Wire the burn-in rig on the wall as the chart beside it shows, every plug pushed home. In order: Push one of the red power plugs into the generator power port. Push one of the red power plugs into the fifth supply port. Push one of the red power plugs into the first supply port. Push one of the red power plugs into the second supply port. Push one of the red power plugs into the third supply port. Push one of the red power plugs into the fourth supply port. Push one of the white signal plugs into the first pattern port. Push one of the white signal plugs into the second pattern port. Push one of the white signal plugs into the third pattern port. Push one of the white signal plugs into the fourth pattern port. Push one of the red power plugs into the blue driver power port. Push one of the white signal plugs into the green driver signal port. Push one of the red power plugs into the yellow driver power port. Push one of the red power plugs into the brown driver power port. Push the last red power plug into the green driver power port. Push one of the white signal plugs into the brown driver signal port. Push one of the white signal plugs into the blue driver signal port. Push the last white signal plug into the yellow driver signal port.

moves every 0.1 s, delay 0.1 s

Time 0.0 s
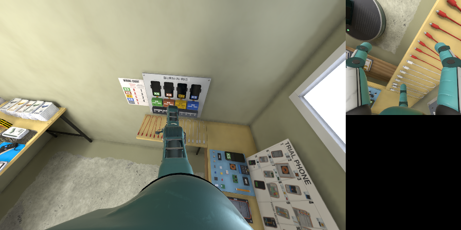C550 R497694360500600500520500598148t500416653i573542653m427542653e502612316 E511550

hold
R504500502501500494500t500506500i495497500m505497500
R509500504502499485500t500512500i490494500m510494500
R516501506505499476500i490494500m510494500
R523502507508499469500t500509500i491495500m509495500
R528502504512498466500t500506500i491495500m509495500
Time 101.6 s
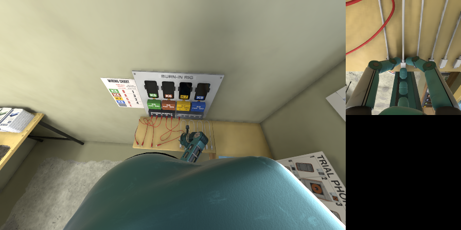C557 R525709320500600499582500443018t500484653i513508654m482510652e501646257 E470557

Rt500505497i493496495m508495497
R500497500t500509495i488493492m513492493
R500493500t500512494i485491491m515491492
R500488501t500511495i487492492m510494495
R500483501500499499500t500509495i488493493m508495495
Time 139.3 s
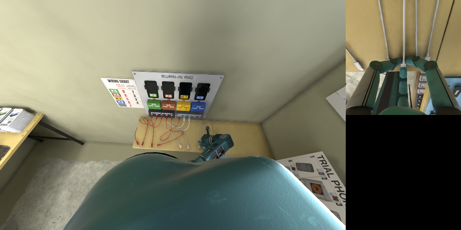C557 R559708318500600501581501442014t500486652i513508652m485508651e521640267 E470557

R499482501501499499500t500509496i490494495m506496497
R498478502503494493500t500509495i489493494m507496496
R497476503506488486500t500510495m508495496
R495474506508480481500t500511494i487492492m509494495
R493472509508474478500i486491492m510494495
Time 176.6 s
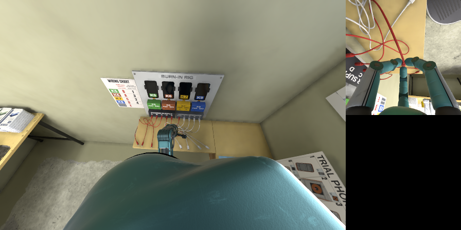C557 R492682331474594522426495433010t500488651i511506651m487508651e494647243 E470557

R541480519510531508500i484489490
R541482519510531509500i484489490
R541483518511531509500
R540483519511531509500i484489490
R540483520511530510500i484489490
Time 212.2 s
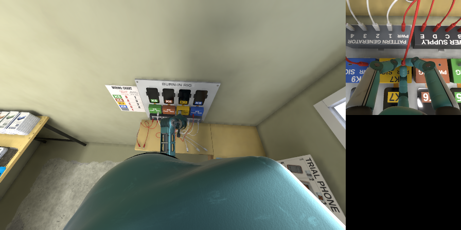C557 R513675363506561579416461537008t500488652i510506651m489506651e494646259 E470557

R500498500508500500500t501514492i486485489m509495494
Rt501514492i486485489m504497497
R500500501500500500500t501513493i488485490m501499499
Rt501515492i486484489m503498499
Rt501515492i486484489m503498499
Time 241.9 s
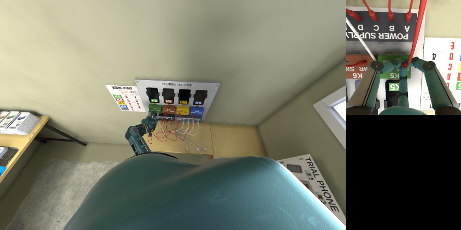C557 R464675368504536593413455521005t500489651i510506651m492504649e483645264 E470557

R500501511t502523485i479477479m506496497
R500500513t500521488i475486482m519489486
R500500514
R500500511
R500501511
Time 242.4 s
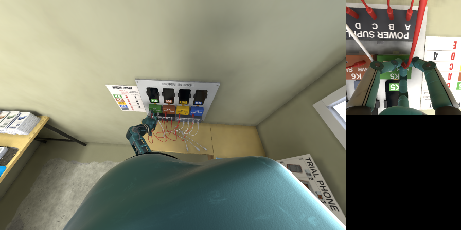C557 R464675370504533594413454520004t500489651i510506650m493504648e483645265 E470557

hold
hold
R500501506
R500500501
R500500499
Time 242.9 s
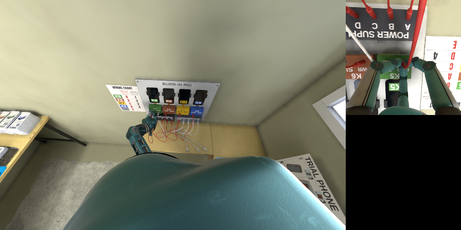C557 R464675370504532595413454520004t500488651i510506650m493504648e483645265 E470557

R500500497
R500500497
Rt500517491i480489487m512493491
Rt500518490i479488486m513492490
Rt500520488i476486483m516491488
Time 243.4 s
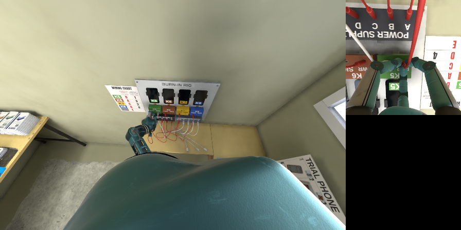C557 R464675368504532595413454519005t500488652i510506651m493504648e483645262 E470557

Rt500521487m517490487
R500500499t500515491i482490488m511494492
R500500500t500502497i496497497m499500500
Rt500493500i505503501m491505504
R500500499t500492501i507504502m489506505
R500499494t500493502i507504502m489506505
R500497487t500495501m495503502
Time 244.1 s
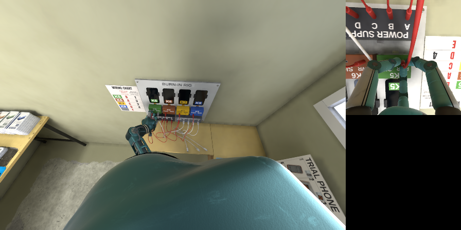C557 R464675368504532595413454519015t500483651i514508652m487507651e483645263 E470557

R499490479t500498500i501501500m499501500
R498484474t500501500
R499487472501500500500
R501492472502500500500
R503497466499501500500
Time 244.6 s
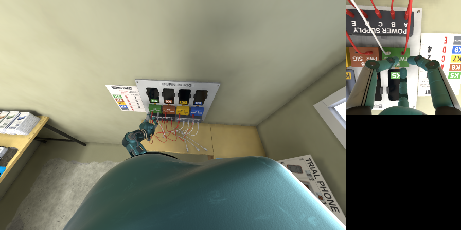C557 R463670357504532595413454519023t500480653i517510652m483510653e487647255 E470557

R505501460495502501500
R507506459492502501500
R508510463491502501500
R507510470492502501500
R506508478493501501500
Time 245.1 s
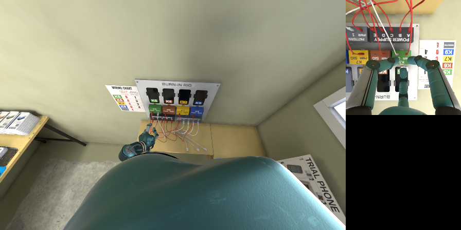C557 R466671336506541591415455526023t500480653i517510652m483510653e496647245 E470557

R503505489
R501502497
hold
hold
B500500499
B500500495
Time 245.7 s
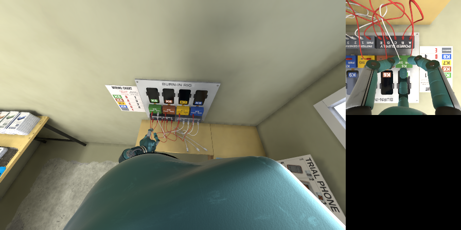C557 R467673330507547588415456530023t500480653i517510652m483510653e499647243 E470557

B499500487
B498500477
B498500469
B498500461
R501500500 B497500452
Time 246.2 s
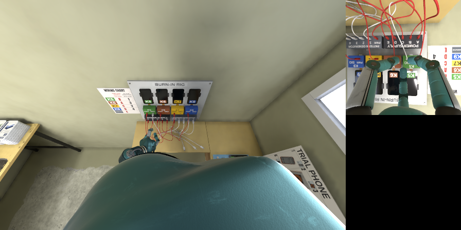C557 R467673330507546588415456530023t500480653i517510652m483510653e499647243 E470557

B496500445
R501500500500501500500 B495500439
B495500433
B495500429
B496500425
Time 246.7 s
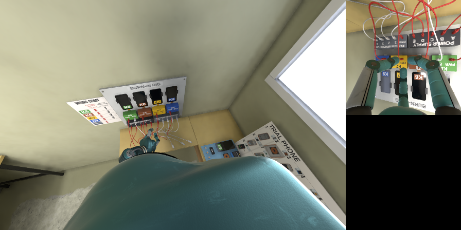C557 R468673330507547588416456530023t500480653i517510652m483510653e499647243 E470557

B495501423
B495501420
B495501421
B495501421
B495501424
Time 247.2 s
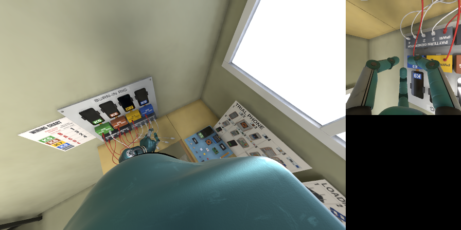C557 R468674330507547588416456530023t500480653i517510652m483510653e499647243 E470557

B496501427
B496501430
B496501434
B496501441
B497501448
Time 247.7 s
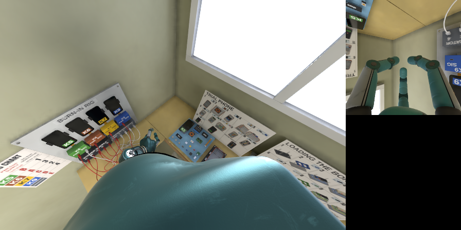C557 R468674330507547588416456530023t500480653i517510652m483510653e499647243 E470557

B498501456
R499500500 B498501463
B498501471
B499501481
B500501490
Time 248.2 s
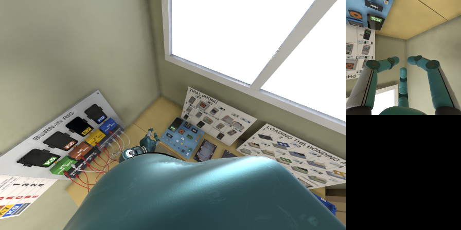C557 R468674330507547588416456530023t500480653i517510652m483510653e499647243 E470557

R499500500
R499500500
hold
hold
hold
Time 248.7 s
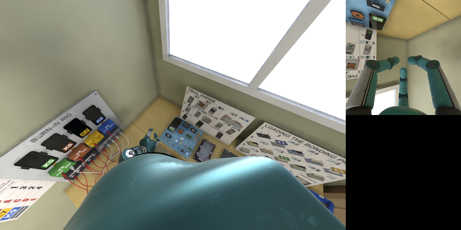C557 R467673330507546588416456530023t500480653i517510652m483510653e499647243 E470557

B500500500 E503500
E519500
E549500
E583500
E611500
